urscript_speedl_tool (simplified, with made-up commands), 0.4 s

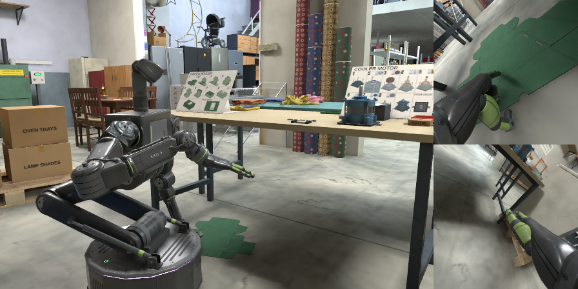R 19 351 1097, 17 98 6, 93 -18 32, 30, tips 56 104 74, 26 143 97, 4 153 102, -18 145 97, -40 123 85. L -149 971 1804, 3 100 2, -32 3 -95, 56, tips 15 -17 106, 25 -133 108, 6 -44 75, -10 -40 66, -21 -39 60. Base. Camera 968, 0 18 98, 100 1 0

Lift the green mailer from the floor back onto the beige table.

right: speedl(in_tool([0.000, 0.000, 0.000, 0.00, 0.00, 0.00]), a=5)
right: rq_move(176)
right: set_thumb([0.000, 0.000, 0.000])
right: set_index([0.000, 0.000, 0.000])
right: set_middle([0.000, 0.000, 0.000])
right: set_ring([0.000, 0.000, 0.000])
right: set_little([0.000, 0.000, 0.000])
left: speedl(in_tool([0.001, -0.019, 0.001, 0.00, 0.00, 0.00]), a=5)
left: rq_move(105)
left: set_thumb([0.000, 0.000, 0.000])
left: set_index([0.000, 0.000, 0.000])
left: set_middle([0.000, 0.000, 0.000])
left: set_ring([0.000, 0.000, 0.000])
left: set_little([0.000, 0.000, 0.000])
set_base([0.000, 0.000, 0.000])
